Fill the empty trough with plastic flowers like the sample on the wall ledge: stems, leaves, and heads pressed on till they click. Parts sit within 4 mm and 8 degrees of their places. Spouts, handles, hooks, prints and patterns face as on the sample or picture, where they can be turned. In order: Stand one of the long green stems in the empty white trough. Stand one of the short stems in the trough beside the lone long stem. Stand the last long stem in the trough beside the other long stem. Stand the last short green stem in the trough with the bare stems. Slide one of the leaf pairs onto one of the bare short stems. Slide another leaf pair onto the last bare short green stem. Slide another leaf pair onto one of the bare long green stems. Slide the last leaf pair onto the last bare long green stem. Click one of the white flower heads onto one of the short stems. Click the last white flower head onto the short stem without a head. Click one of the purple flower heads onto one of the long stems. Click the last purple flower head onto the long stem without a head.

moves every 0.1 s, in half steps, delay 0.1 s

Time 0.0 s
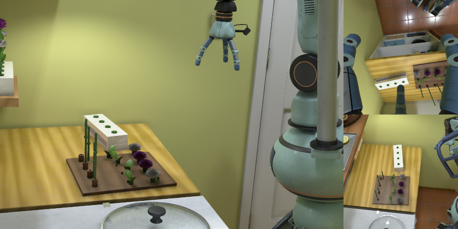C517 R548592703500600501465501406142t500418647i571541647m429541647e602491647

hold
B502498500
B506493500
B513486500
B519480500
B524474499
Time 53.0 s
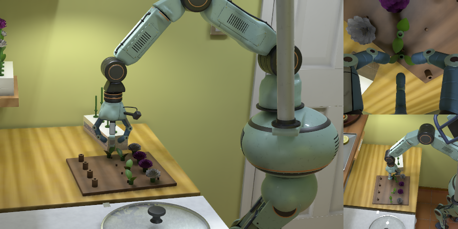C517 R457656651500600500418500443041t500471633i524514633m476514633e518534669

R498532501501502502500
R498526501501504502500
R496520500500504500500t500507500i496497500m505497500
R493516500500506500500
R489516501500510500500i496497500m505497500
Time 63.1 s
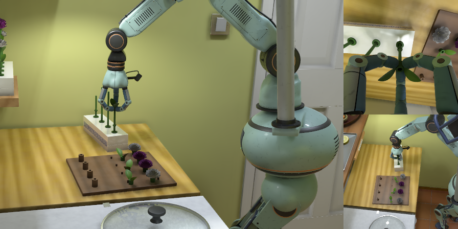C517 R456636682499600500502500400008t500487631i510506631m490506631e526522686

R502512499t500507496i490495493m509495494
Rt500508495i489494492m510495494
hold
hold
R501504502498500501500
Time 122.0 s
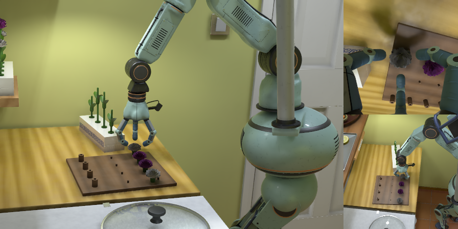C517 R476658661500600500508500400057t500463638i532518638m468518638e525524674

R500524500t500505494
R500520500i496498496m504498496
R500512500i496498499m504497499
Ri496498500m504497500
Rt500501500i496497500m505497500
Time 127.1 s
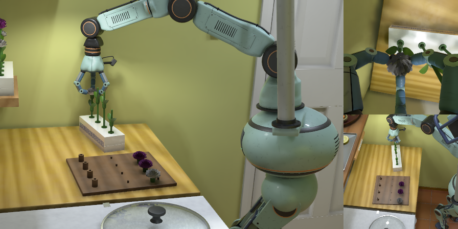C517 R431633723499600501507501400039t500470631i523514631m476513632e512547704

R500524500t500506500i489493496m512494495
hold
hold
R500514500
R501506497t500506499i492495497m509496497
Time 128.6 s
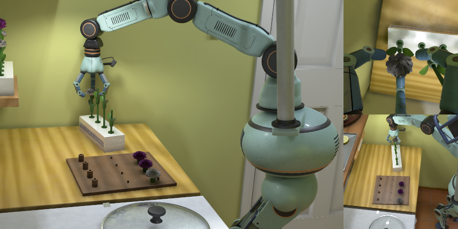C517 R431633723500600501507501400057t500464638i532518638m468518638e512547704

Rt500500499
Rt500499500
hold
hold
R500486500
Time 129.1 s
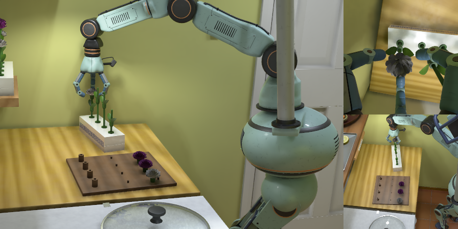C517 R431633723500600501507501400057t500463638i532518638m468518638e512547704

R502468499
R507452492
R511442480
R520442463500502500500
R528454445500504500500
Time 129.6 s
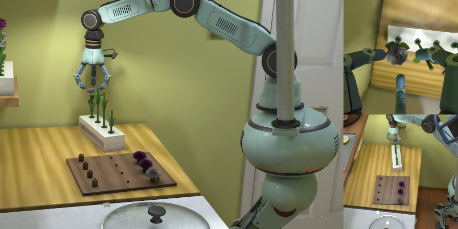C517 R432623721499600501507501400057t500463638i532518638m468518638e515541703

R539470427500504500500
R546484416499506498500
R548494410499506498500
R549504408499506498500
R549512408500506500500
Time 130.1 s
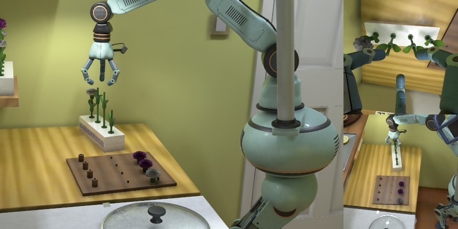C517 R443616700499600501503501400057t500463638i532518638m468518638e524524693

R550518409500506500500
R550522409499506498500
R548524410499506498500
R547526413
R548530410497504499500
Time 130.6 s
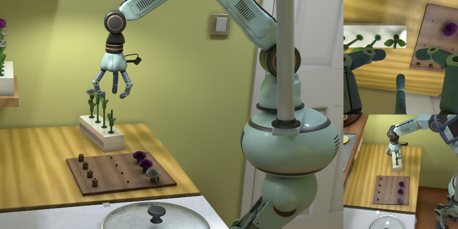C517 R456621675499600501497501400057t500463638i532518638m468518638e532516683

R548532410497506499500
R547534413500506500500
R545536414500506500500
R545536414499506498500
R545538414499506498500
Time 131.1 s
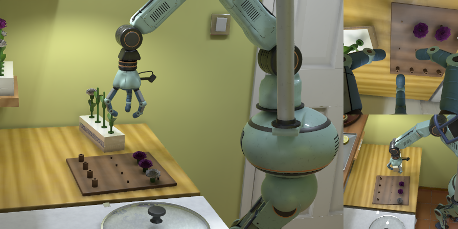C517 R469630650499600501492501400057t500463638i532518638m468518638e534514672

R548540415498506501500
R546542416498506501500
R546542416
R545544417499504498500
R543544418499506498500
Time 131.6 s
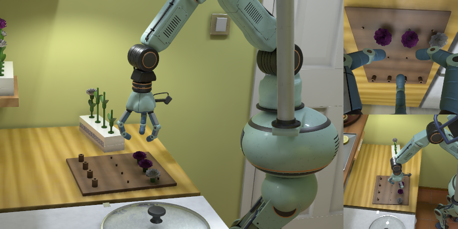C517 R482642627499600501487500401057t500463638i532518638m468518638e534518659

R540544424498506501500
R533540437498504501500
R524532457
R515522473
R507512489
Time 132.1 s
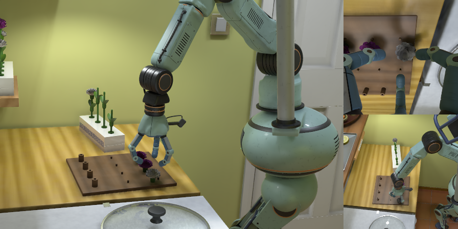C517 R492653608499600500482500402057t500463638i532518638m468518638e534525647

hold
R500500500500502500500
hold
hold
R501512502
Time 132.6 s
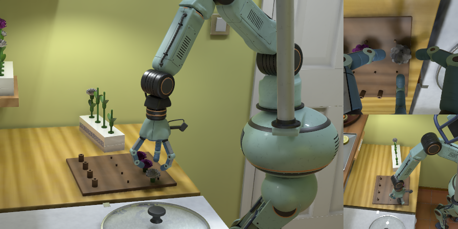C517 R493654606499600500482500402057t500463638i532518638m468518638e534526645

R503526501
R503530501
R500526500t500503498i496498494m504498494
R500522500t500505494
R500520500t500505495i496498496m504498496
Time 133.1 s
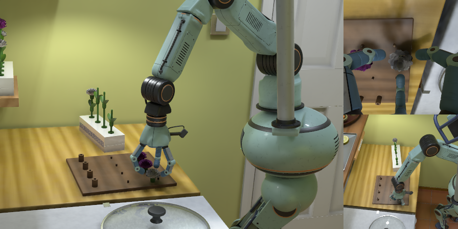C517 R493660607499600500482500402055t500464638i531518637m469517637e532529644

Ri496498499m504498499
R500504500i496498500m504498500
R500500500t500501500i496497500m505497500
Rt500502500i499500500m501500500
Rt500499501i499500499m501500499
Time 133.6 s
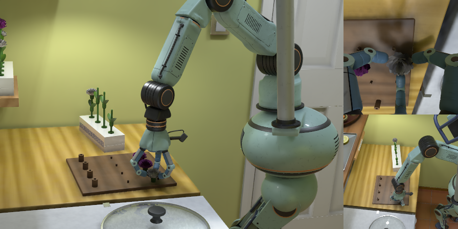C517 R493663607499600500482500402043t500468633i525514633m475514633e531531643

Rt500502500i494497497m506497497
R500498500t500506498i490494494m511494494
R500488500t500509497i487493493m513493493
R499474503i488494494
R492456514
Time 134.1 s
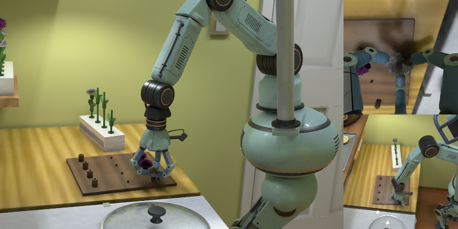C517 R493661607499600500482500402039t500470633i523513631m477513632e531530643

R483442531
R472440553m510495495
R463440572i490495495
R457446582
R456454585
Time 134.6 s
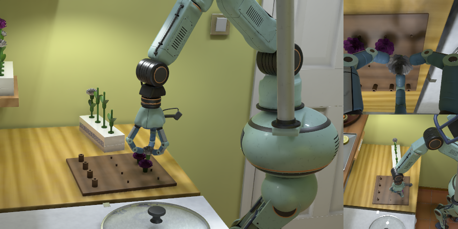C517 R487647618499600500482500402037t500471633i522512631m478512631e534520654

R453458587t500505498i492496497m507496497
R452460590t500504498i494497498m505497498
R450464591
R450466591i494497497m506497497
R452470590
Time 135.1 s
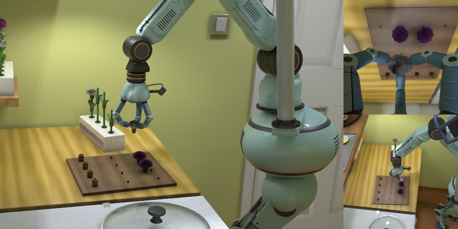C517 R474635642499600500482500402037t500471633i522512632m478512632e534515668

R452472590
R453472591
R453474591
R455478583
R459482574
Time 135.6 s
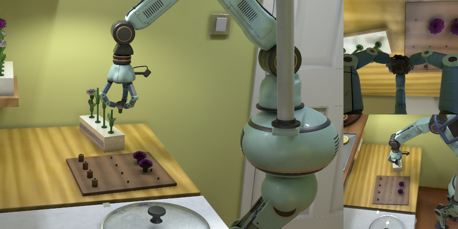C517 R461627668499600500482500402037t500471633i522512632m478512632e532515680

R472486555
R483492535
R491496517
hold
hold
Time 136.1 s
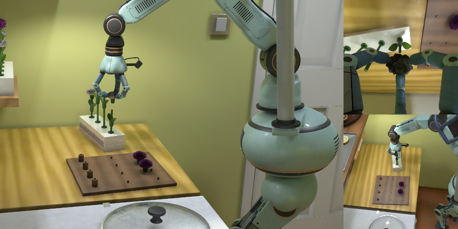C517 R454623681499600500482500402038t500470633i523513632m478512632e530518685

Rt500506497i492495496m508496496
R500502500t500507496i490494495m510495495
R500512500t500508496
R499524498m511494495
R497528499
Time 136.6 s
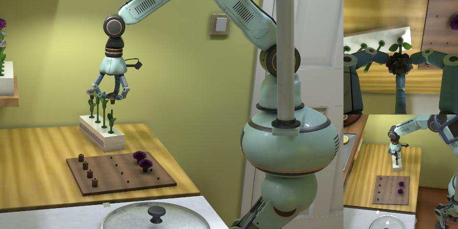C517 R454625681499600500482500402040t500470633i524513632m477513632e529518685

R500526500
R500520500
R500516500
R500510500
hold
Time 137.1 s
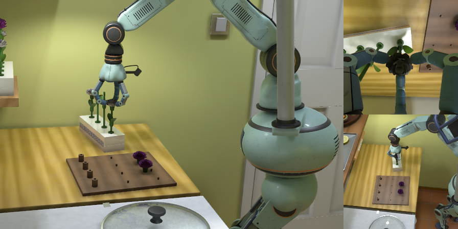C517 R454631681499600500482500402040t500470632i524513632m477513632e527521685

hold
R500508500
hold
R500506500
hold
Ri488495494
hold
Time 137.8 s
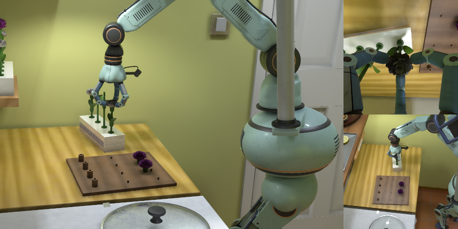C517 R454631681499600500482500402040t500470632i524513632m477513632e526521685

R500506500
R500510500
R497514499
R497524499
R498532501
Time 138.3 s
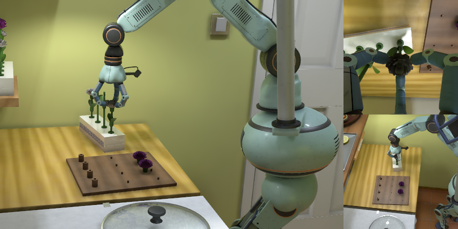C517 R453632681499600501482500402040t500470632i523513631m476513632e526521685

R498526501
R502522499t500507499i489494496m512494494
hold
hold
R502512499
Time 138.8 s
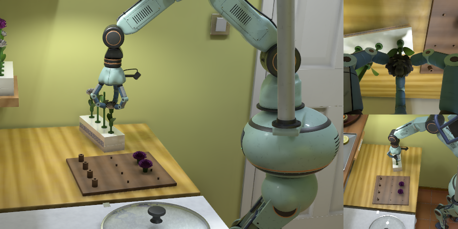C517 R453633681498600501482500402039t500470631i523513629m476513630e525522685

R502506499t500505499i492496498m509495497
R502504499t500502499i497498499m503498499
R500502500t500499500i500500499m499500500
Rt500498502i502501501m498501501
R500502500t500496505i503502504m497502504
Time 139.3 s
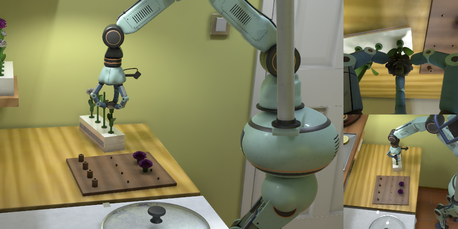C517 R453633681499600501482500402042t500468631i524513630m475513631e526522685

Rt500493507i507504508m494504508
Rt500496505i506504507m494504507
Rt500499502m497503504
Rt500500501i501501501m499501500
R499498498
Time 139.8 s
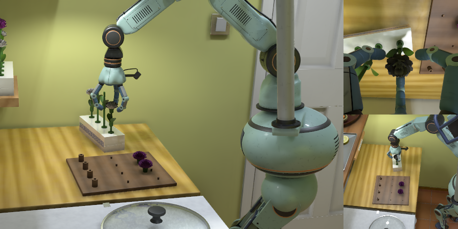C517 R453633681499600500482500402057t500463639i531518638m468518639e526522685

R499484498t500500499
R502468499
R507454492500498500500
R513450483
R522466469500498500500t500500501
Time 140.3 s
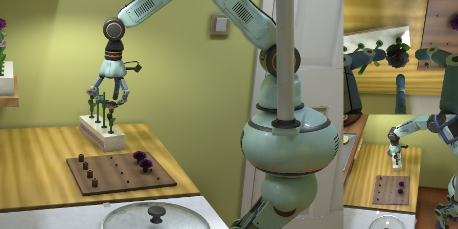C517 R454625679499600500482500402057t500463638i531518638m468518638e528519685

R533490456499498498500
R542518441499496498500
R550542430500494500500
R552560426500494500500
R552568429
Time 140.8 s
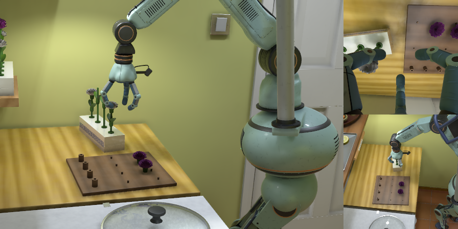C517 R465629664499600500486500401057t500463639i531518638m468518638e533514679

R549572433500496500500
R547572437500494500500
R541570442
R537564449499498498500
R528546464497498499500
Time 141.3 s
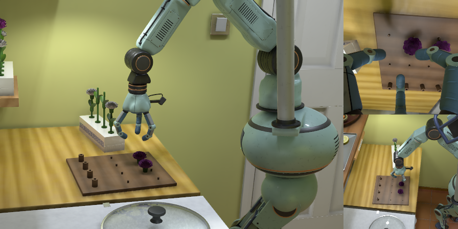C517 R478648646499600501489501401057t500463639i531518638m468518638e530519669

R517532477498498501500
R508516491
R502504496
hold
hold
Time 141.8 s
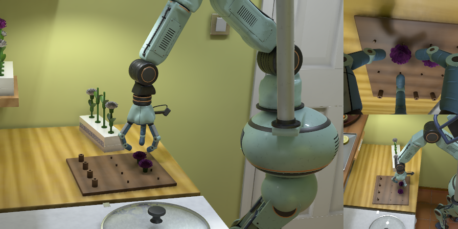C517 R481654642499600500491500400057t500463639i531518638m468518638e528522665

R501512502
R501526502
R500530500
R500526500t500502498i496498494m505498495
R501522502t500505494
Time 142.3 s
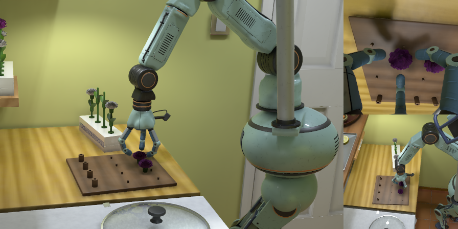C517 R481659642499600500491500400057t500463639i531518638m468518638e526525664

R500520500i497498496m504498496
R500512500i496498499m504498499
Rt500501499i495497500
Rt500502500m505497500
Rt500503500i500500499m501500500
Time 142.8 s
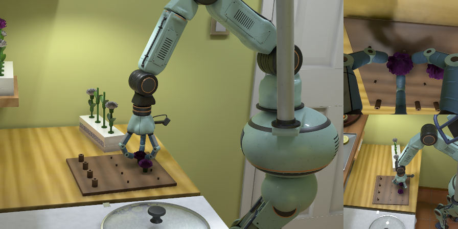C517 R481663642499600500491500400044t500468633i525514633m475515633e524528663

Rt500499501i498499499m502499499
Rt500502499i493497496m506497496
R500498500t500506498i488494495m511494494
R500488500t500509496i487493493m513493493
R500474500i488494494
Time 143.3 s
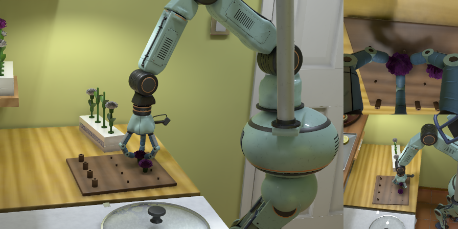C517 R481662642499600500491500400040t500469633i523513632m476513632e524527663

R498454504m511494494
R493438508
R486422520
R478416533i490495495m510495495
R469418547
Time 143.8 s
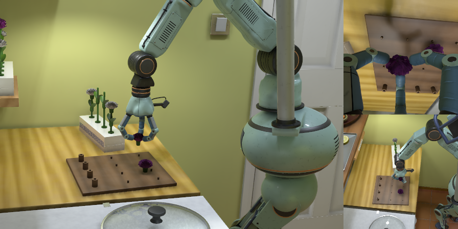C517 R479646645499600500491500400037t500471632i521512631m478512631e531519667

R463424556
R456432564
R455442570t500505498i493496496m507497497
R452450573t500506498i492495496m508496497
R447454576t500505498i493495497m507497497
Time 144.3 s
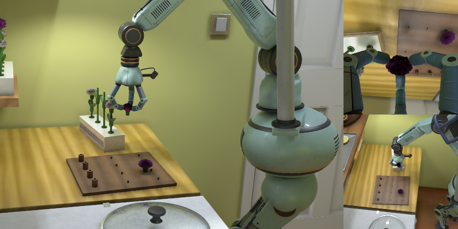C517 R468627663499600500491500400036t500471632i521512631m478512631e536512677

R446460579t500504498i494496497m506497497
R447466581
R445470582t500505498i493496496m507496497
R445474585t500504498i495497497m505497498
R445478585t500505498i494496497m506497498
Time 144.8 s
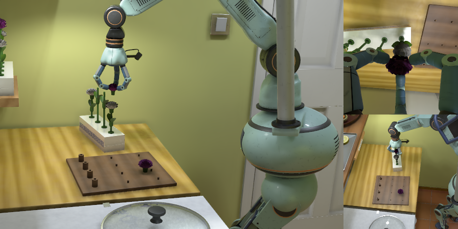C517 R453616685500600500491500400036t500471632i521512632m478512632e532515686

R444480583
R449484575t500506497i493495496m507496496
R457490566t500507497i491495495m509495495
R468494548i490494495
R478496531m510495495
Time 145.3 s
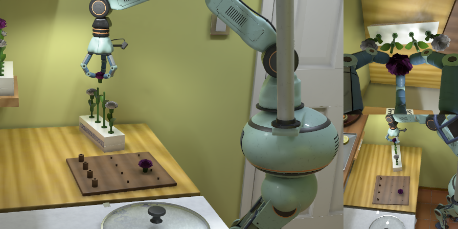C517 R440612706500600500490500400038t500470633i522512632m477513632e524525695

R490498515
hold
hold
hold
R500512500
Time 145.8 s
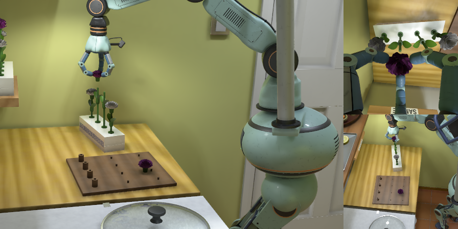C517 R438611709499600500491500400039t500470633i523512633m476513633e522528697

R501524502
R501528502
R501524502
R500520500
R500516500
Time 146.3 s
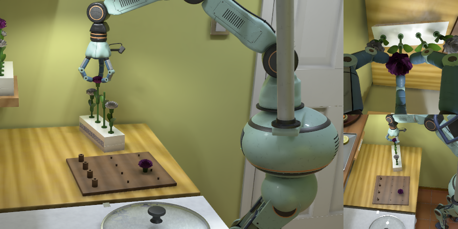C517 R438617709499600500491500400040t500470633i523512633m476513633e521530697

R500510500
R500508500
hold
hold
R500508500
R500510500
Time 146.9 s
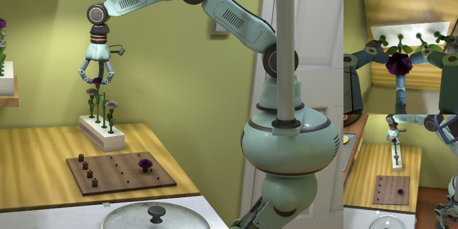C517 R438618709499600500491500400040t500470633i523512632m476513633e520530697

hold
hold
R501510502
R503516501t500509496i488495495m511493495
R503524501
R503532501
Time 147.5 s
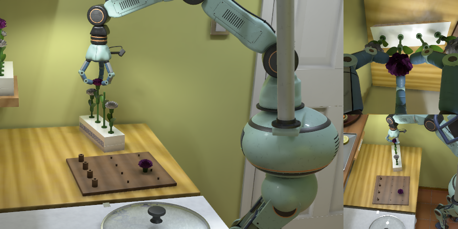C517 R438619709499600500491500400039t500470632i523512632m476513632e520530697

R500528500
R500524500t500506499i489494494m512493494
hold
hold
R501512497
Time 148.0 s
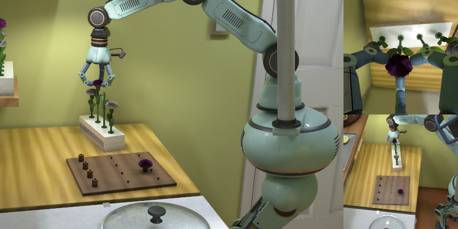C517 R438621709498600501491500400039t500470631i522512630m476513631e520531697

R502504496t500505499i492496498m509495497
R501502497t500502499i497498499m504498499
R499500498t500499501i500500499m499500500
Rt500498503i502501499m498501500
Rt500494508i503502502m497502503
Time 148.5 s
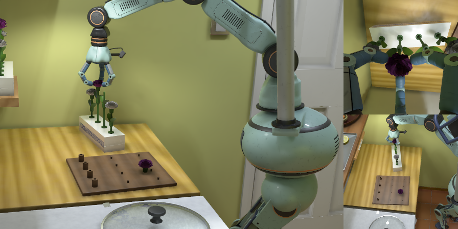C517 R438621709499600501491500400042t500468632i523512631m475513631e520530697

Rt500492508i508505508m494504507
Rt500496504i507505508m494505507
Rt500501499m497503504
Rt500501499
Rt500502498
